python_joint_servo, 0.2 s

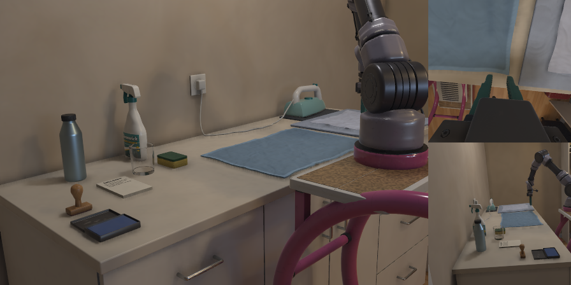R joints 37 38 -24 106 11 48 -88, 543 -555 97, 0 0 -100, 2 -100 0, 28. Camera -317 1015 456, 71 -66 -25, -68 -73 -4
arm.servo_j([0.647, 0.668, -0.420, 1.841, 0.185, 0.831, -1.533])
arm.gripper.move(0.028)

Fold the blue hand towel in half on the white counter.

arm.servo_j([0.663, 0.703, -0.402, 1.846, 0.214, 0.783, -1.535])
